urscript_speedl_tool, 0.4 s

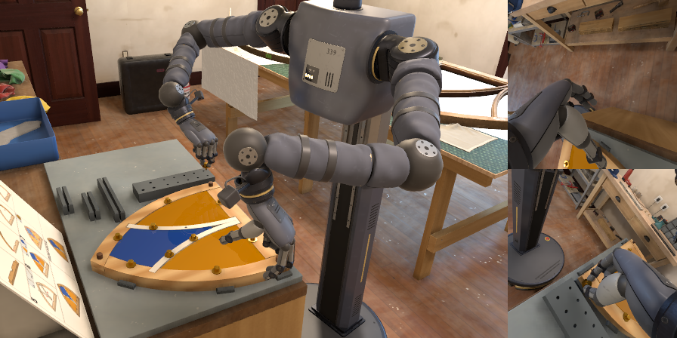R -121 658 1255, 3 100 -2, 83 -3 -55, 1, tips 15 35 124, 16 57 125, 7 45 63, -10 43 56, -22 42 51. L 23 560 675, -33 94 10, -90 -34 29, 84, tips 3 26 115, 21 -73 126, 2 -74 126, -10 -40 67, -22 -39 60. Base. Camera 761, 2 47 88, 100 -3 0

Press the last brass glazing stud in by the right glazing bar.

speedl(in_tool([-0.247, 0.129, -0.001, 0.00, -0.01, 0.43]), a=5) # right
rq_move(255) # right
set_thumb([0.000, 0.000, 0.000]) # right
set_index([0.000, 0.000, 0.000]) # right
set_middle([0.000, 0.000, 0.000]) # right
set_ring([0.000, 0.000, 0.000]) # right
set_little([0.000, 0.000, 0.000]) # right
speedl(in_tool([0.000, 0.000, 0.000, 0.00, 0.00, 0.00]), a=5) # left
rq_move(33) # left
set_thumb([0.000, 0.000, 0.000]) # left
set_index([0.000, 0.000, 0.000]) # left
set_middle([0.000, 0.000, 0.000]) # left
set_ring([0.000, 0.000, 0.000]) # left
set_little([0.000, 0.000, 0.000]) # left
set_base([0.000, 0.000, 0.000])
